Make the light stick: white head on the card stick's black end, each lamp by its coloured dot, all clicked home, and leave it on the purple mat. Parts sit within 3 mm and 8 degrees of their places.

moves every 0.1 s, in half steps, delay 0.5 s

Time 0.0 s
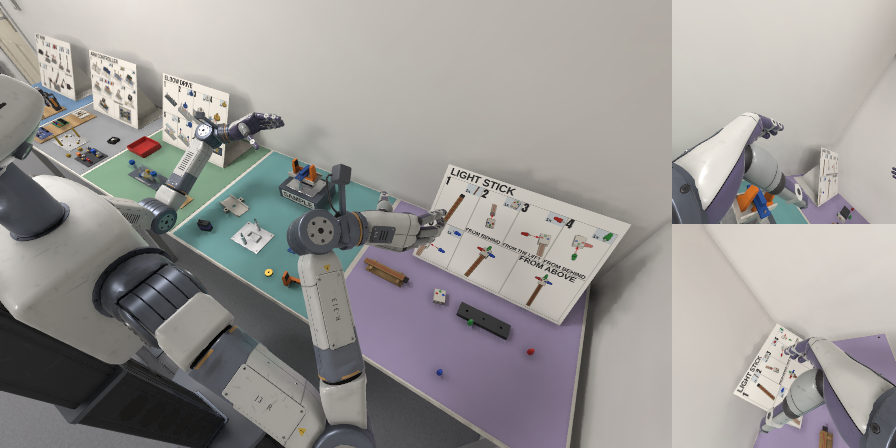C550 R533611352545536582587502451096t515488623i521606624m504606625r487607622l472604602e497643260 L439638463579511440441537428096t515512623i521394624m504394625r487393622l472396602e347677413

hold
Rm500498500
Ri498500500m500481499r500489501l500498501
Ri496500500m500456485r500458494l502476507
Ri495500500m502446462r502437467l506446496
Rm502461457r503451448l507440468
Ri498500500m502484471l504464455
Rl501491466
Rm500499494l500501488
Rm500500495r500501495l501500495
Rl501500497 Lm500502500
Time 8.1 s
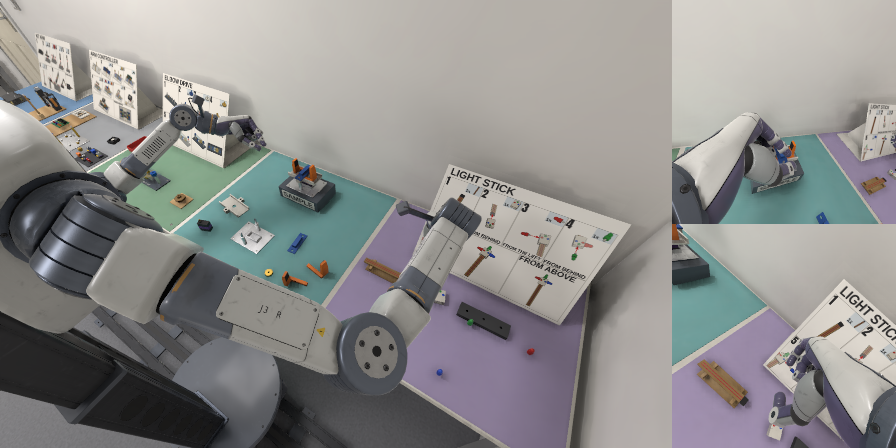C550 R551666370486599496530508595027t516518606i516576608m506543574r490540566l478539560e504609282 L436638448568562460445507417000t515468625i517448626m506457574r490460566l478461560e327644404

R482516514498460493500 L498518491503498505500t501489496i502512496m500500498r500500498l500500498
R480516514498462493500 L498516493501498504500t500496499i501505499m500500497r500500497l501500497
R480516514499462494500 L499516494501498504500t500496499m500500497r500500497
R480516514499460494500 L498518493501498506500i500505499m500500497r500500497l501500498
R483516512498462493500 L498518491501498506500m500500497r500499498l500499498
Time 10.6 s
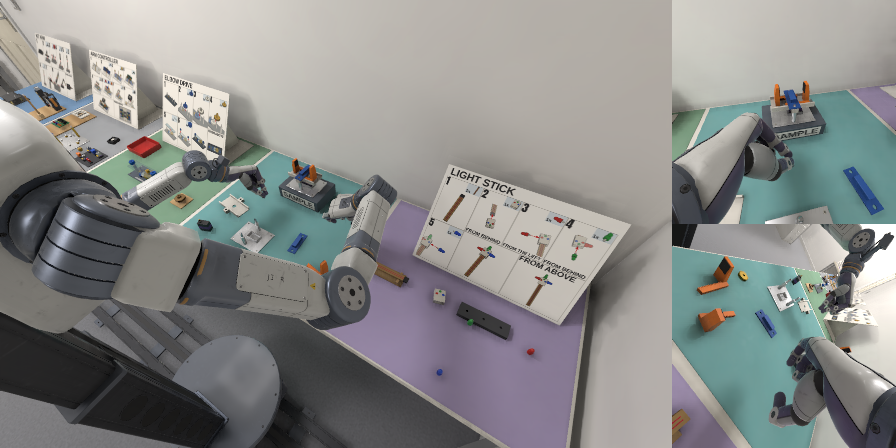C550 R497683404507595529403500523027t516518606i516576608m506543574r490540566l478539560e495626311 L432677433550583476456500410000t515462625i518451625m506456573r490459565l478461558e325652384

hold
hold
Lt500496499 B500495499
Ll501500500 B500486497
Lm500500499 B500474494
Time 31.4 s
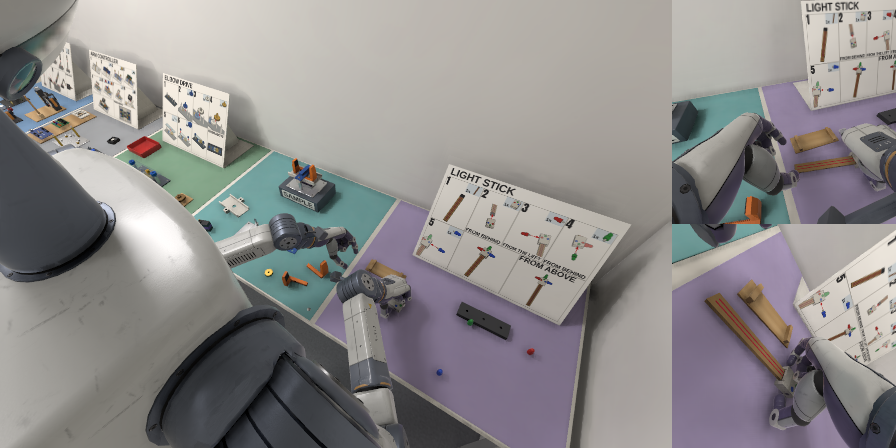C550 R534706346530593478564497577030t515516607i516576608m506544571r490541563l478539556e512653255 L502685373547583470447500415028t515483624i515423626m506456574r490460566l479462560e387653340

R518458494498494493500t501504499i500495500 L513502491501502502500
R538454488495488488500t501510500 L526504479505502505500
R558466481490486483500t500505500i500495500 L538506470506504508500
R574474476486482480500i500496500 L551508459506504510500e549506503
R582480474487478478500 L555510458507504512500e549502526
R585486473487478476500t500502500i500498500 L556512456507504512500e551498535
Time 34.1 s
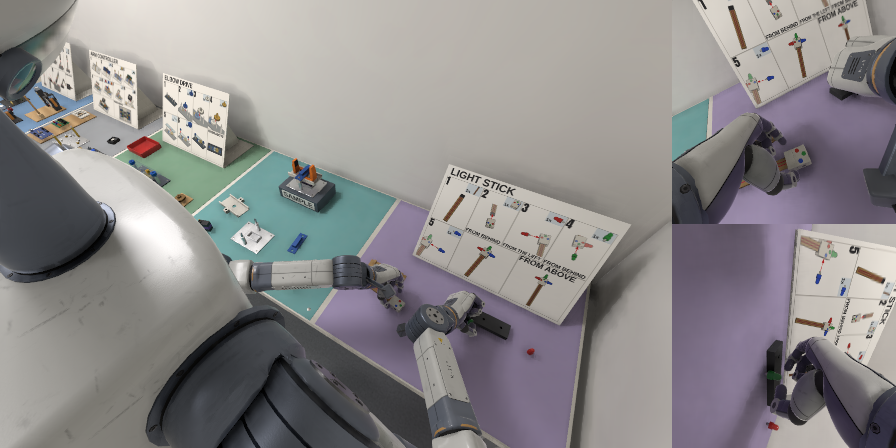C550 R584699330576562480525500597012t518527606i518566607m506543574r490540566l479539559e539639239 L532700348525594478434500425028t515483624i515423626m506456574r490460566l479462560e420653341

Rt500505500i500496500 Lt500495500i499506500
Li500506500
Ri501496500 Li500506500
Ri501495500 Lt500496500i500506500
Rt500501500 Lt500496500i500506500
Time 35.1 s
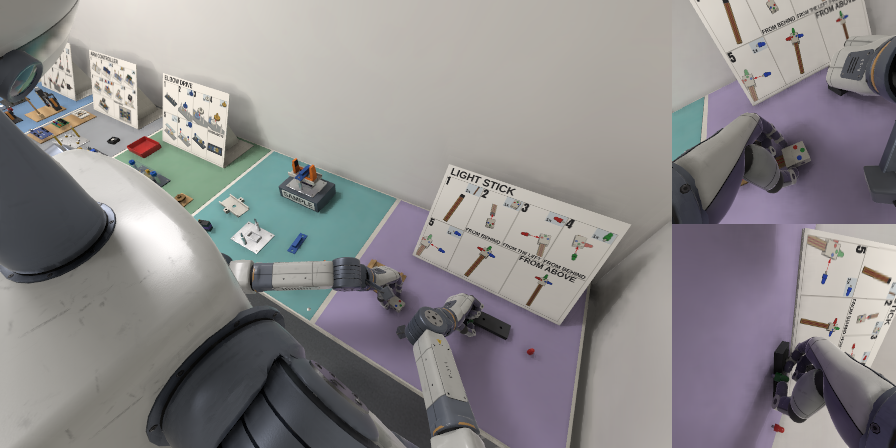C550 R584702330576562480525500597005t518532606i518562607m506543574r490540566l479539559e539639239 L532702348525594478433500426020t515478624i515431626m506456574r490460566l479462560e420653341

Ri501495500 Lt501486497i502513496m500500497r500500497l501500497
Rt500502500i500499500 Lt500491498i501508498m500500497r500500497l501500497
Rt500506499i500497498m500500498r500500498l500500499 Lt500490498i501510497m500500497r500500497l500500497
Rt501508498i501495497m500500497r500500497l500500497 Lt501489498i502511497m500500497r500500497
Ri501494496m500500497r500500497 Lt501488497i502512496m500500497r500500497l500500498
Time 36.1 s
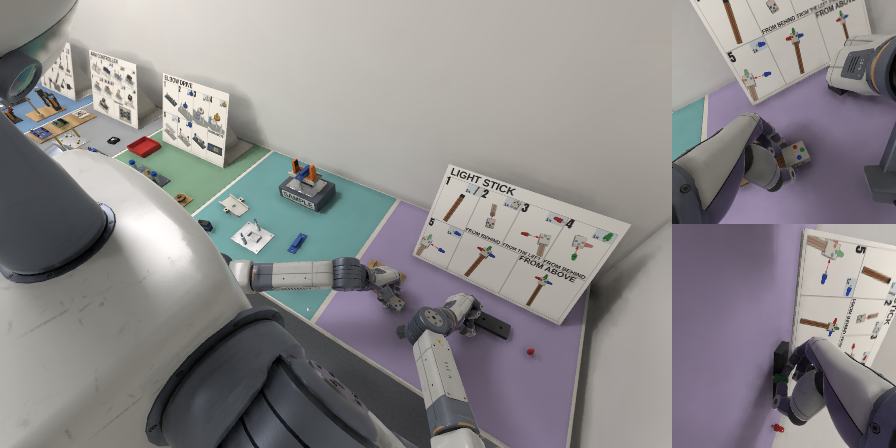C550 R584702330576562480525500597001t517532607i519554608m506543573r490540564l479539558e539639239 L532702348525594478433500426015t515476624i515436625m506456569r490460561l479461554e420653341

R502484500m500500497r500501497l500500498 L502484500m500500501
R500464502t500502497i501494496m500500497 L502464500499500498500
R496450501t500500498i501495497l500501498 L505454497494500492500
R492448500t500499499i501496498m500501499r499502500l500501500 L508456494487500485500
R487450501502500500500m500501500 L514460493481500477500e486498509
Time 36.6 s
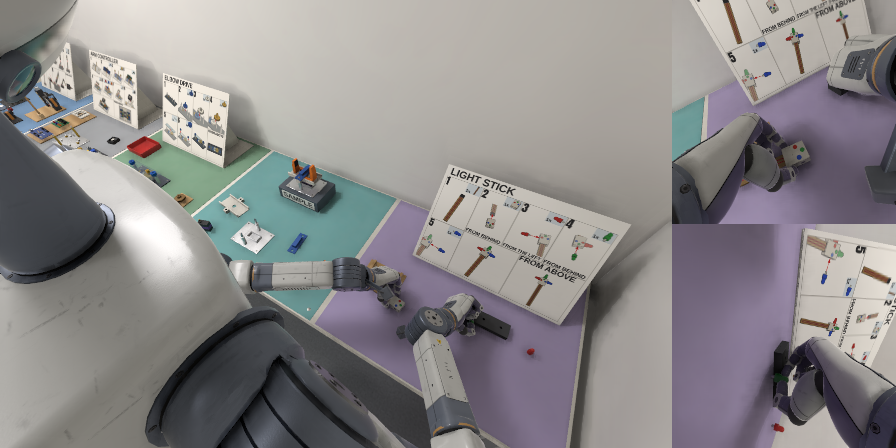C550 R584702330576562480525500597001t518533607i519554608m506543568r490540560l479540554e539639239 L532702348525594478433500426016t515476624i515435626m507456565r490459558l479460552e420653341

R483454502502502500500m500501501r500501501l500500501 L518466492477500474500e486500509
R482458500 L521470491476498472500e486500505
R482458500 L521472489474498469500e485502501
R482458500 L521472489474498469500
R481458502502502500500 L521474489472498471500
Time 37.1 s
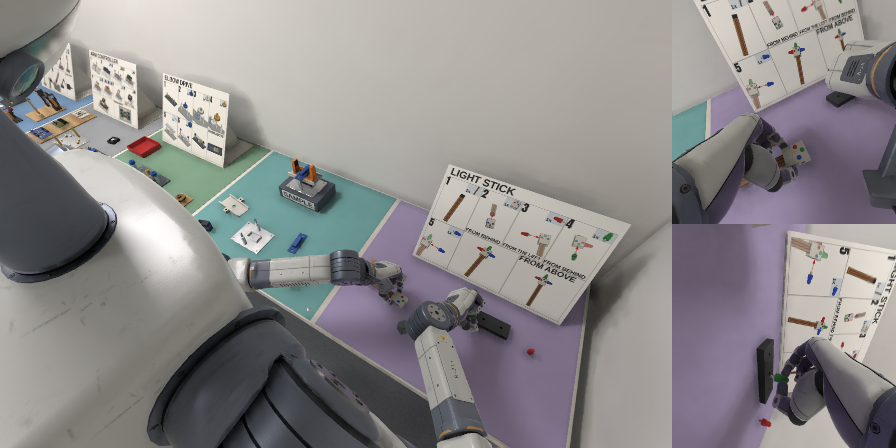C550 R583693330576562480525500597002t518532606i519554608m507544564r490541557l478541552e541637237 L533694348530592474433501426016t515476624i515435626m507456565r490458558l478459553e418653342

R483458502 L521474489472498471500
R484458500 L521474491474498469500
R484460500500502500500 L521476489474498469500
R481462502e507496506 L522480487474500469500
R481464502 L522486487474500469500
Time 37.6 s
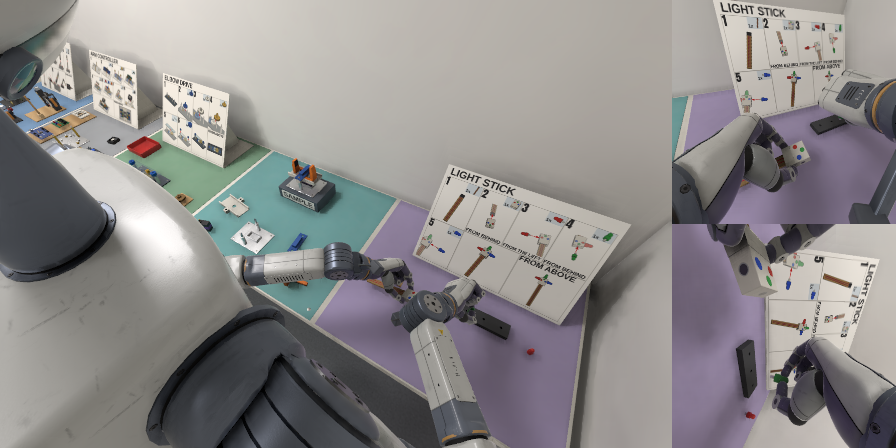C550 R578681330576562481525499597002t518532606i519554608m507545565r490542558l478541552e542635235 L539685344552574456434501425016t515476624i515435626m507456565r490458558l478459553e415653343

R483464502 L522490487474498469500t500494499i501506498
R483466502502502500500 L524490487474498471500
R481466502 L524492487474498471500
R482468500 L524494487474498469500
R482468500500502500500 L524494485474498469500
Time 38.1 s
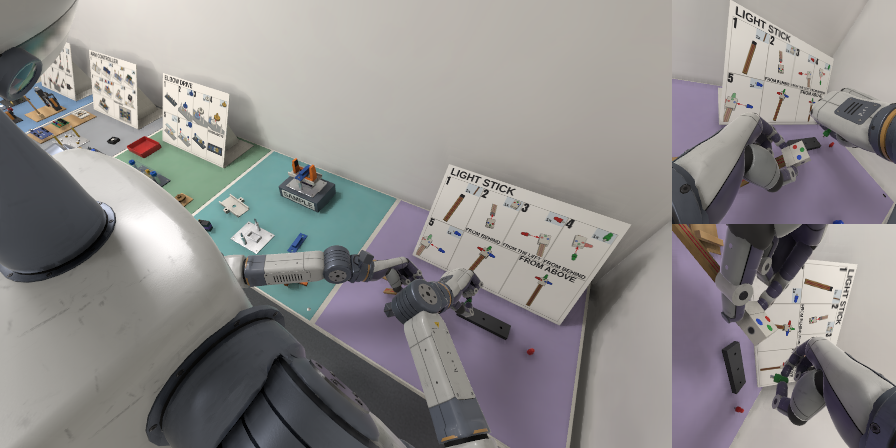C550 R573671331575563480527498596002t518532606i519554608m507545565r490542558l478541552e543635235 L546677340568545442435501424016t515476624i515435626m507456565r490458558l478459553e415653345

R481466502 L524492485474500469500
R481468502 L524492485474500471500
R484474500 L524494485475498474500
R485484501502502500500 L520496486481498477500i501505499e559486477
R492500500 L513502491487500485500e547486485
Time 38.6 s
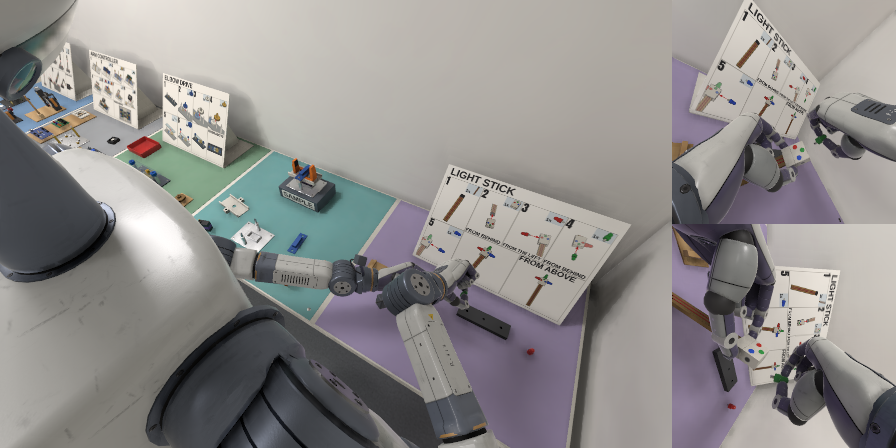C550 R569662331575563480528497596002t518532606i519554608m507545565r490542558l478541552e544635236 L552674337577511437437500423016t515476624i515435625m507456565r490458558l478459553e421650352

R494514501 L507506496492500492500e533488491
R496520501 L504506499t501494499
R498516501 L502504500l500500501
R500510502 L500502500r500500501
hold
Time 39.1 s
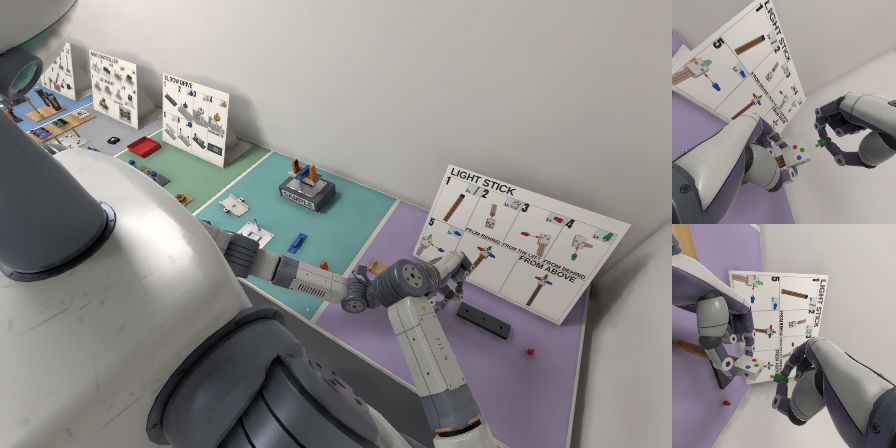C550 R564654331575563480529497596002t518532606i519554608m507545565r490542558l478541552e543636239 L558671333576478439437499422016t515476624i515435625m507456565r490458558l478459553e436646350

hold
L500500500500500498500
hold
L500500500500500500500
hold
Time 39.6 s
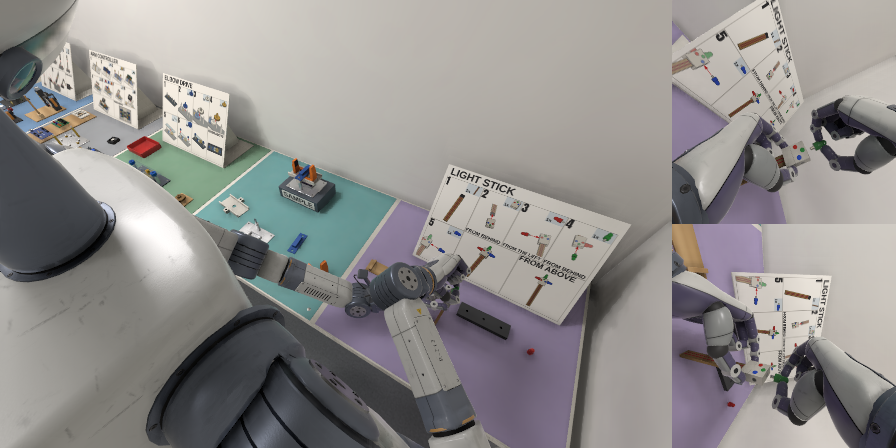C550 R563658331575563479529497596002t518532606i519554608m507545565r490542558l478541552e542637239 L559672333575473440437499422016t515476624i515435625m507456565r490458558l478459553e441644349

hold
R498502500
R498506500498500501500
R498508500
R500510500
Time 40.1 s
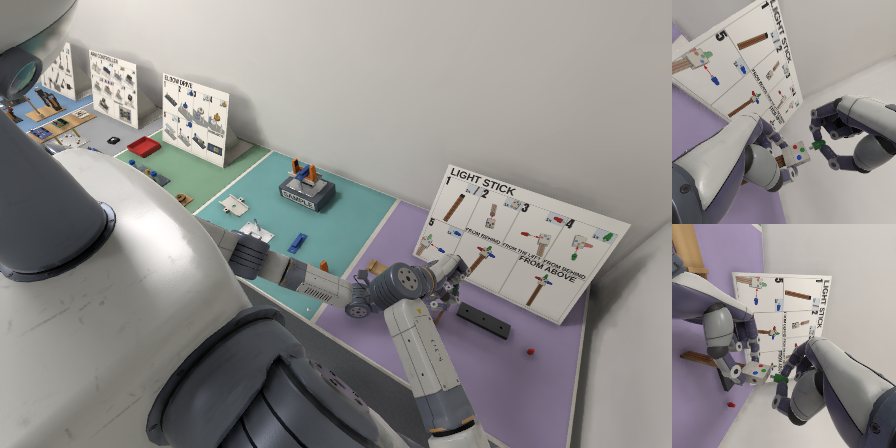C550 R563658331575563479529497596002t518532606i519554608m507545565r490542558l478541552e542637239 L559672333575472440437499422016t515476624i515435625m507456565r490458559l478459554e441644349

R500512500
R500510500
R500508500
hold
hold
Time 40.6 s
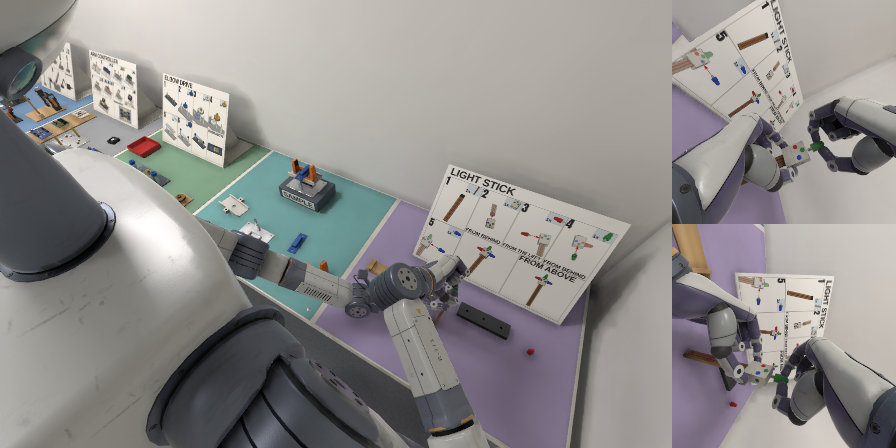C550 R563659331574564479529498596002t518532606i519554608m507545565r490542558l478541552e542637239 L559672333575472440437499422016t515476624i515435625m507456565r490458559l478459554e441644349

Rt499502499i500496498
R500502500t500504498i501494497
R500506500t500505497i501493496
R500512500t501506496i502492495m500500499r499500499l500501499
R500516500t500507496i502490494m500500498
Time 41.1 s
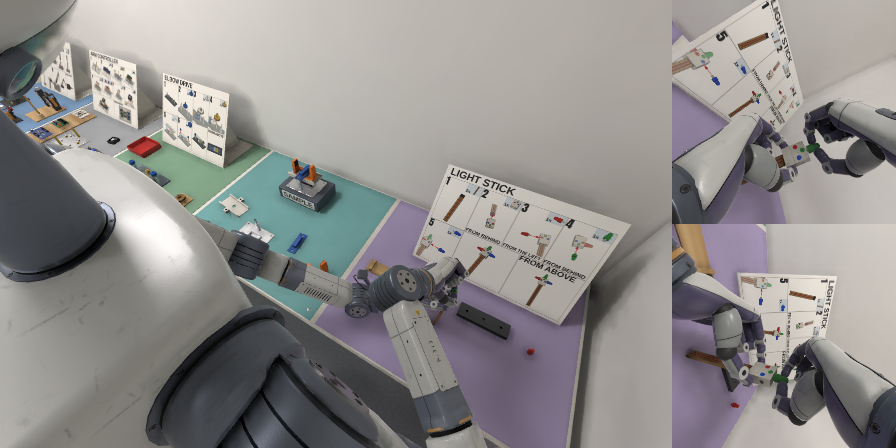C550 R563661331574564479529498596002t518532606i519554608m507545565r490542558l478541552e541637239 L559672333575472440437499422016t515476624i515435625m507456565r490458559l478459554e441644349

R500520500t501507496i503488493r500501498 Lt502494499i501507499
R500524498t501508495i501487492 Lt502493498i501508498r500500499l501500499
R500526498t503509494 Lt502492498i501510498m500500499r500500498
Rt503509494 Lt501490498i501511497m500499498l500499498
R500522498t503510494e504498499 Lt502489498i502512497r500499498
Lt502488497i502513496
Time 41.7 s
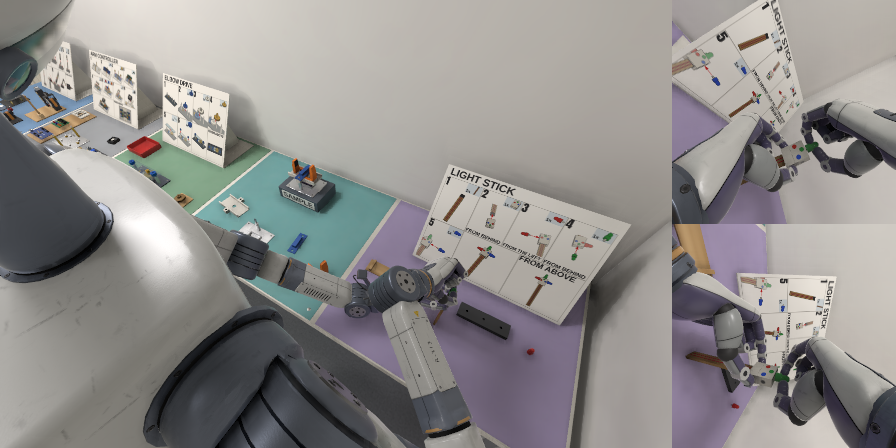C550 R563661332575563479529497596001t517534606i521555608m507545564r490542557l478542552e541638239 L559672333575472440437499422015t515476624i515434625m507456565r490458559l478459554e441644349

Lm500500499
Lr500500499
R501514496
R501504496
R503496497
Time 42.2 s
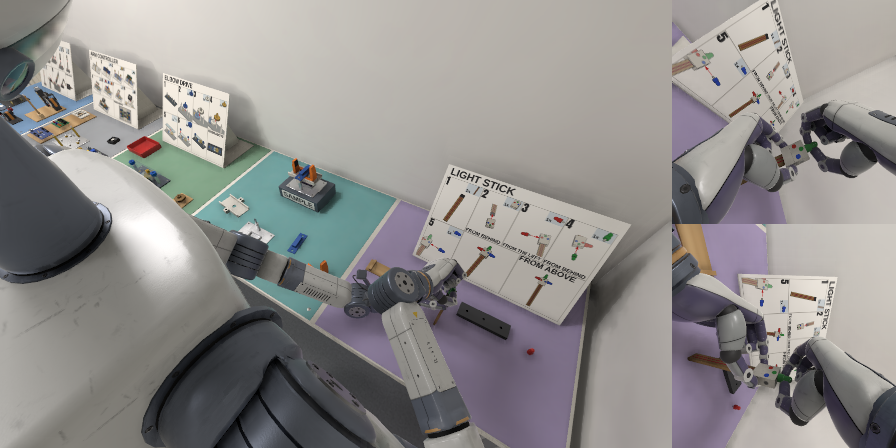C550 R563663332575563480529496596000t515534606i519555607m507545563r490543556l478542551e541638239 L558672333575472440437499422015t515475624i515434626m507455564r490457557l478458552e441644349

R502488499
R500488498
Rt501508495i502489494l500500499 Lt500492498i501508498l500500499
R498496500t500504497i501493496m500501499 Lt500493499i501506499
Rt500505496i501492495 Lt500491498i501508498l501500500
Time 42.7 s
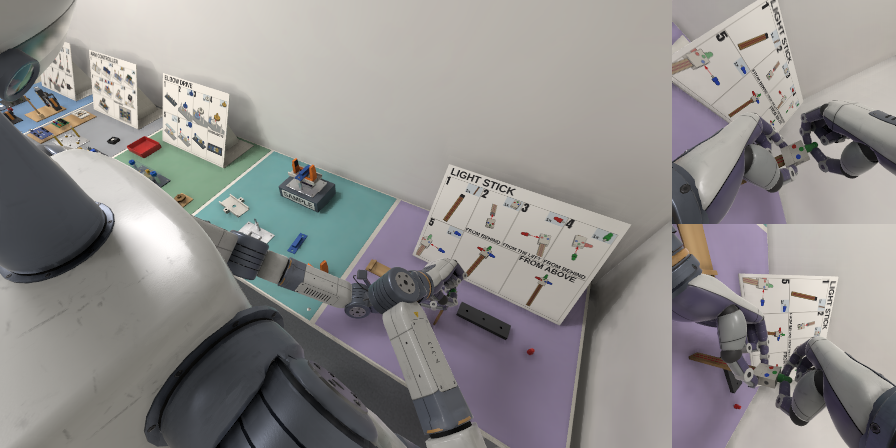C550 R563662331574564479529497596000t515534606i519555608m507545563r490543556l478542551e541637239 L559672333575472440437499422015t515475624i515435625m507455563r490457556l478458551e441644349

Rt500507495i502490494 Lt500489498i501509498
Rt500508494 Lt500488497i502510497
Rt500509496i502489494 Lt500486497i502511497
Rt500504498i501495498
Rt500499500i499500500 L500502500
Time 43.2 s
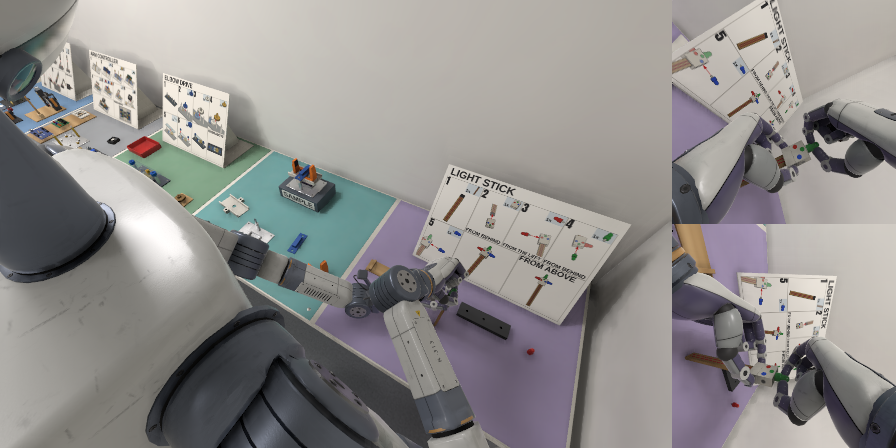C550 R563661331574564479529498596001t517534606i519554608m507545563r490543556l478542551e542637239 L559672333575472440437499422016t516476624i515435625m507455563r490457556l478458551e441644349

R500500500t500497500i499502500
Rt499495499i499505499
Rt499493500i499510499m500499504r500499502l500499501 Lt500490498i501509498
Rt500497500m500498507r500498506l501498505 Lt500494499i500505499
Rt500501500i499504500m500498507r500499504l501499504 Lt500495499m500500501r500500501l500500501
Rm500499507r500497504l501499506 Lm500500502r500501502l500501502
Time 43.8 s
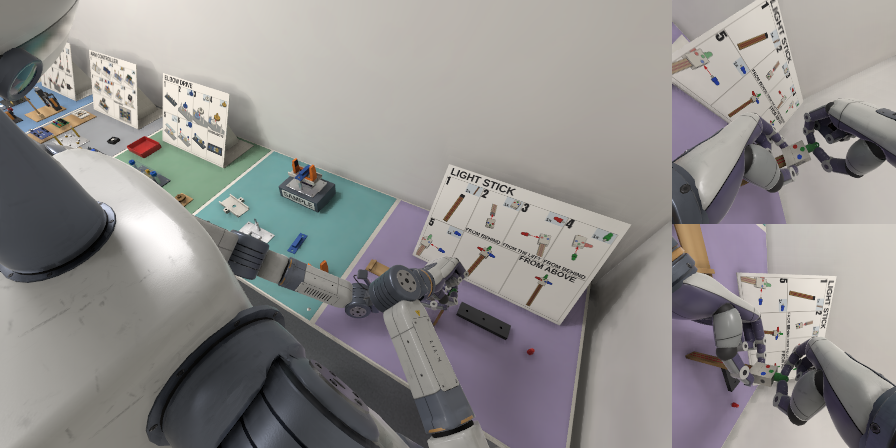C550 R563661331574564479529498596002t518534607i519555609m507546562r490543556l478542551e542637239 L559672333575472440437499422015t516476624i516436625m507455563r490457556l478458551e441644349

Rr500498504 Lm500501503
Rm500500503l500499504
Rr500500502
Rr500500502
Rm500501501
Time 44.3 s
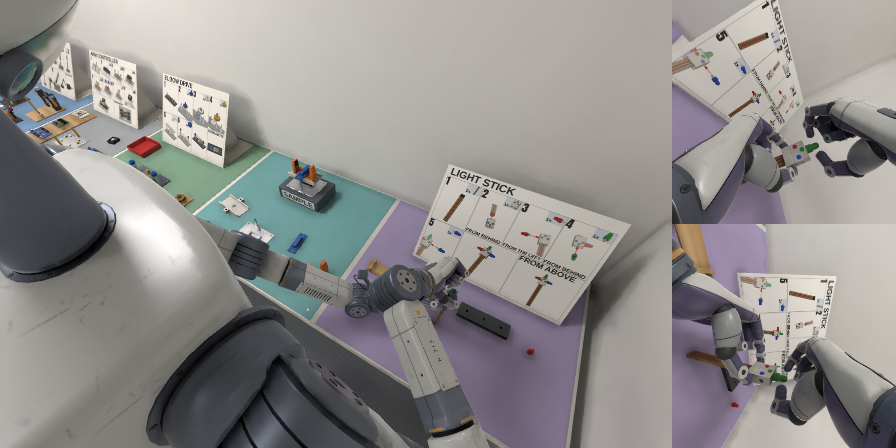C550 R563661331574564479529498596011t517528607i517565608m507543569r490542560l478540554e542637239 L559672333575472440437499422016t515476624i515435626m507455563r490457556l478458551e441644349

R502496499r500501501l501500500
R509484496500498500500 L500500500502500500500e504494509
R520480493500496500500t500498500i500502500 L498500500506502499500e505492515
R541496485499492504500 L498498501513504499500
R559518477501490506500 L496498499517506498500
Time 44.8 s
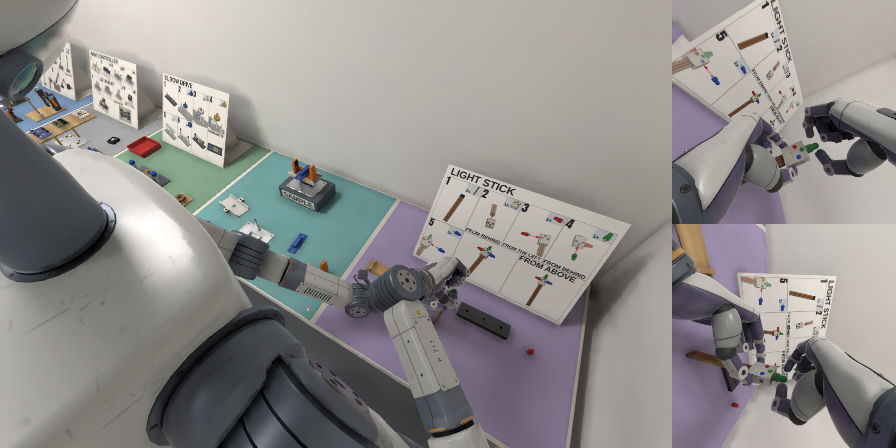C550 R563661331574564479529498596009t517529606i518565608m507543573r490539565l478539559e542637239 L559672333575472440437499422015t515476624i515435626m507456566r490458558l478459553e441644349

R575536471501488506500 L494498499521508499500
R582548466501484506500 L494496499523508499500
R584552467501484506500 L492498498525508500500
R582556468501484506500 L494498499525510498500
R579562470501486506500 L494500501523510497500
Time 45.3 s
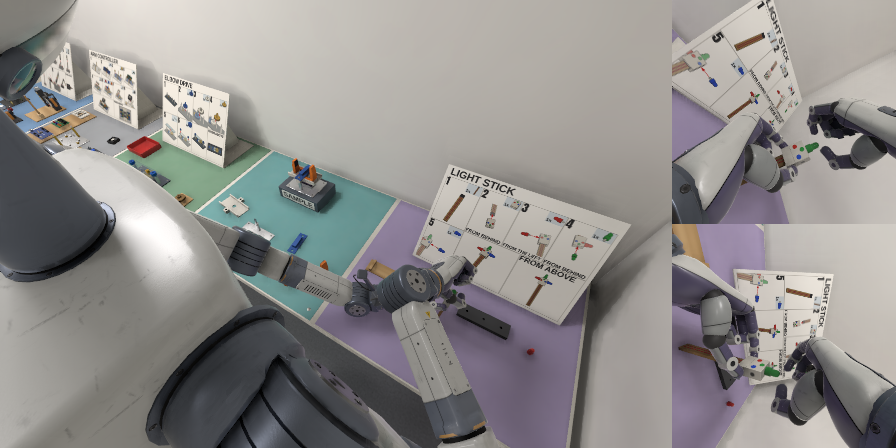C550 R567658330574564481526498596012t517528606i517566608m507544574r490540566l479539560e545634235 L559672333574475438436503423015t515476624i515435626m507456566r490458558l478459553e441643351

R575566471501486506500 L494502501521508499500
R573570470501486506500 L494504499520508501500
R571568472501486506500 L494504499521508499500
R568564473501488506500 L494506499519506498500
R561560478501490506500 L496504499517506498500
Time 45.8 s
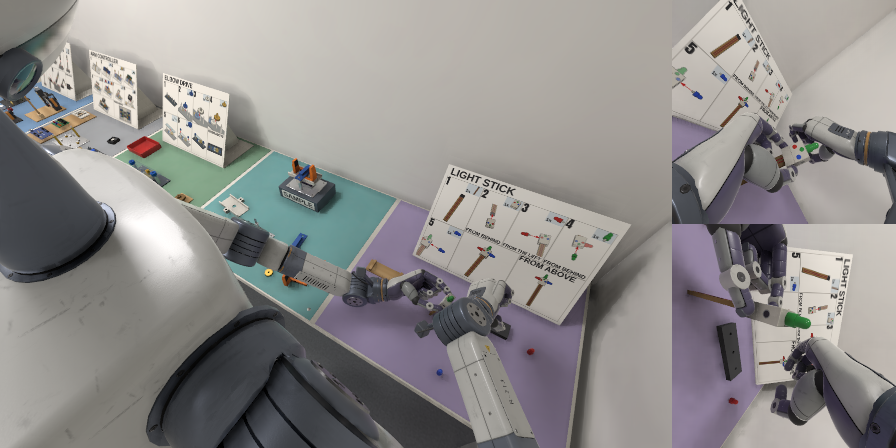C550 R588671322572568490514500599013t517528606i518567608m507544574r490540566l479539560e551621222 L557672332569488429431519430015t515476624i515435626m507456566r490458558l478459553e440641357

R545544482501492504500 L497502497515504499500
R528530488500494502500 L498502500510504500500
R514512495
hold
hold
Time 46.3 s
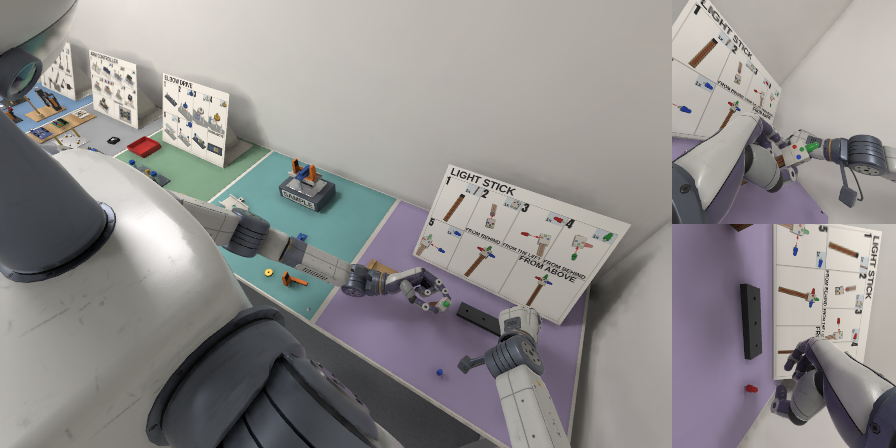C550 R607688315569572498502500600013t517528606i518567608m507544574r490540566l479539560e553617220 L555674331564501423427532440015t515476624i515435626m507456566r490458558l478459553e440639362

hold
R502514499
R507528498501500502500
R505532497
R504526499
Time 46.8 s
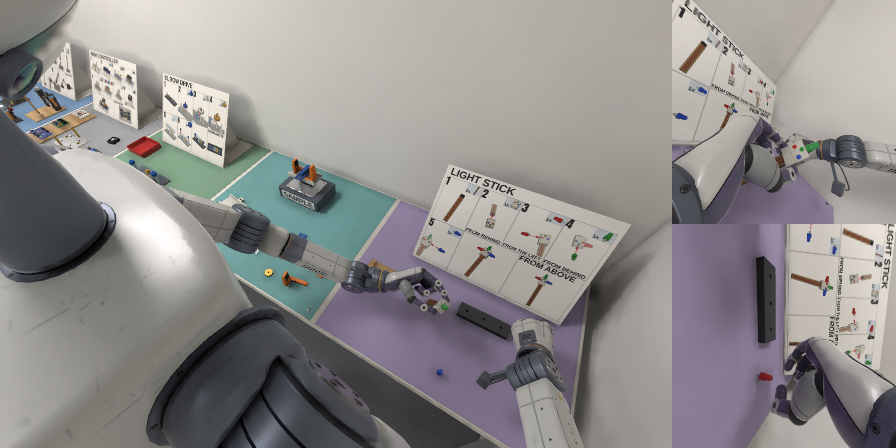C550 R614695312568574501498500600013t517528606i518567608m507544574r490540566l479539560e554617222 L555674331562507422425536444015t515476624i515435626m507456566r490458558l478459553e440638363

R502518499
R500510500
R500506500
hold
R500500500
